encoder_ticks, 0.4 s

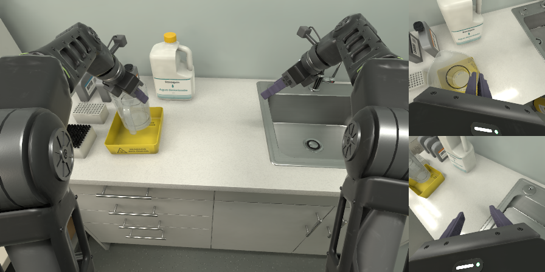R joints -27 35 -48 66 39 71 108, 669 -181 206, 36 45 -82, 78 -63 0, 70. L joints 125 -26 107 89 29 55 121, 617 231 195, 46 -21 -86, -53 -84 -8, 6. Torso joints 535. Camera 53 4 633, 68 4 -73, 5 -100 0
1738,2441,1506,2797,2489,2859,3272,70,3467,1749,3262,3064,2383,2679,3424,6,535

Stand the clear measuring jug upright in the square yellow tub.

1738,2441,1506,2798,2489,2859,3272,70,3494,1704,3255,3119,2474,2626,3336,0,535
